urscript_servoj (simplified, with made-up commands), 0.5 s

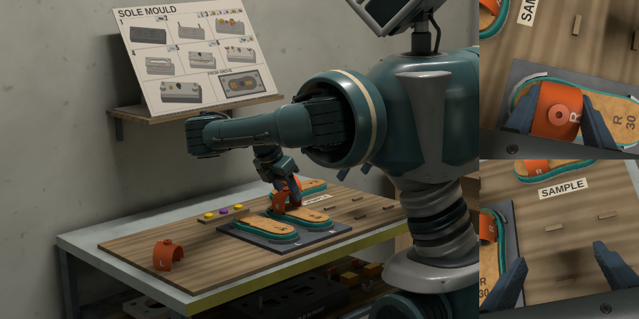R joints 70 63 -88 140 -143 79 82, 401 -210 127, 57 0 -82, 0 -100 -1, 80. L joints 79 15 -95 79 -85 55 -30, 490 -67 82, 0 -48 -88, -100 0 0, 45. Torso joints 453. Base. Camera -908 1208 661, 76 -60 -25, -63 -77 -4
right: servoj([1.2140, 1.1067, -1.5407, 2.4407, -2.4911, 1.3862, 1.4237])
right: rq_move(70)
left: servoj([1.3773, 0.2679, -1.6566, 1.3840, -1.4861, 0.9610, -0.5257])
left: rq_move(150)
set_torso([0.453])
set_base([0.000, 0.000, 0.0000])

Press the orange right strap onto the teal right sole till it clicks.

left: servoj([1.3584, 0.2626, -1.6644, 1.3703, -1.4965, 0.9448, -0.5354])
left: rq_move(171)
